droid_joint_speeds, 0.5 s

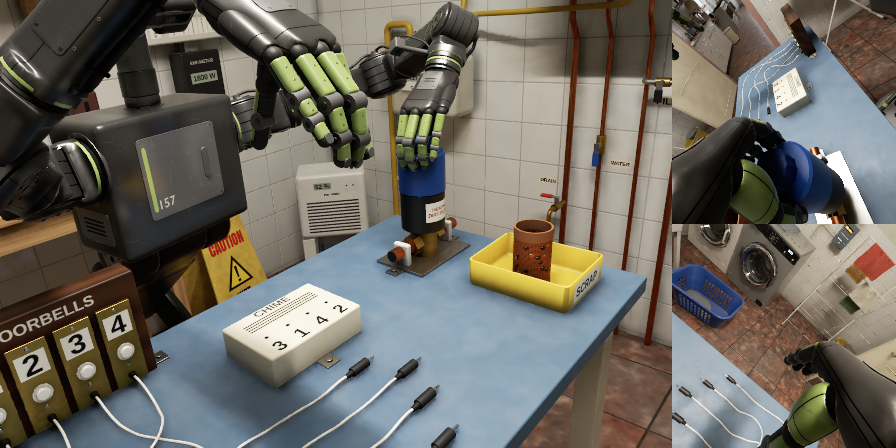R joints 110 30 -63 70 -110 101 -146, 578 -201 321, 0 0 -100, 100 0 0, 96, tips 15 -12 123, 21 106 124, 4 106 125, -13 107 122, -28 104 102. L joints 108 55 -86 88 129 -86 -49, 457 222 187, -1 -1 -100, -3 100 0, 72, tips 13 -5 124, 21 -92 125, 4 -92 125, -13 -86 122, -28 -88 109. Torso joints 284. Base. Camera 888 -551 430, -58 72 -38, 80 60 -9

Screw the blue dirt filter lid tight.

[0.00, 0.00, 0.00, -0.01, 0.00, 0.00, 0.00, 0.00, 0.000, 0.000, 0.000, 0.000, 0.000, 0.000, 0.000, 0.000, 0.000, 0.000, 0.000, 0.000, 0.000, 0.000, 0.000, 0.00, 0.00, 0.00, 0.00, 0.00, 0.00, 0.00, 0.00, -0.002, 0.095, 0.005, 0.001, -0.068, -0.001, -0.002, -0.051, 0.002, -0.001, -0.039, 0.000, 0.000, -0.031, -0.012, 0.000, 0.000, 0.000, 0.000]
